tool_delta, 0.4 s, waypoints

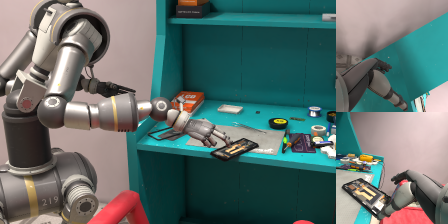R 130 607 1411, 52 81 26, 72 -26 -64, 79, tips 12 -7 104, 20 85 105, 5 85 105, -8 34 55, -18 33 50. L -188 579 1893, 73 -4 -68, -63 -43 -65, 81, tips 13 10 103, 18 -89 104, 3 -89 105, -11 -90 102, -24 -88 86. Camera 1407, -1 34 94, 100 3 0

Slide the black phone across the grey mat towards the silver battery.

R504502506516485533502t501497499i500504499m500505500r500500500l500500500 L500500500500500500500
